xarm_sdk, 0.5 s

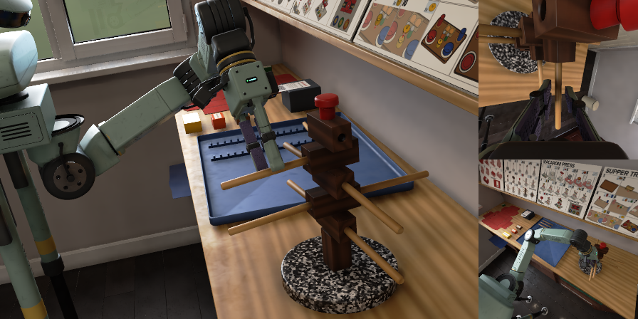R 579 -421 243, 8 -55 -83, 4 -83 56, 24. Base. Camera 384 -1121 564, 19 90 -39, 96 -26 -13
arm.set_servo_cartesian([579.2, -421.5, 243.0, 146.1, -2.3, 4.5])
arm.set_gripper_position(173)
base.move(0.0, 0.0, 0.0)

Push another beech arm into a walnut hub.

arm.set_servo_cartesian([582.5, -352.9, 253.9, 147.3, -1.0, 7.9])
base.move(0.0, 0.1, 0.0)
